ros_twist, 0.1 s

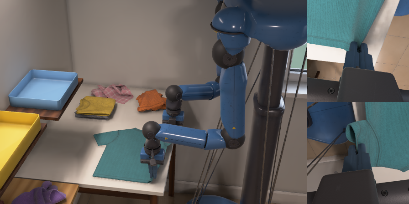R 285 -11 72, -1 0 -100, 100 -1 -1, 3. L 339 241 40, -4 0 -100, -100 1 4, 4. Base. Camera 139 1630 1232, 12 -85 -51, -99 -15 0

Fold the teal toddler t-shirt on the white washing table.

right_twist: {linear: {x: 0.124, y: 0.000, z: 0.067}, angular: {x: 0.00, y: 0.09, z: 0.00}}
right_gripper: {position: 0.003}
left_twist: {linear: {x: 0.050, y: -0.003, z: 0.031}, angular: {x: -0.03, y: 0.10, z: 0.00}}
left_gripper: {position: 0.000}
cmd_vel: {linear: {x: 0.000, y: 0.000}, angular: {z: 0.00}}
